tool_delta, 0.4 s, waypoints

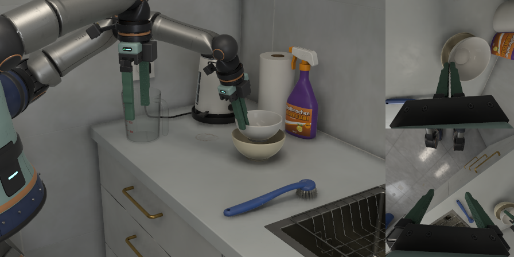R -115 353 1031, 0 100 0, 25 0 97, 80. L 132 508 1337, 25 94 21, 65 -33 69, 3. Camera 1425, 0 36 93, 100 1 0

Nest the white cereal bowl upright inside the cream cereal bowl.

R500500500 L501491527499500500497
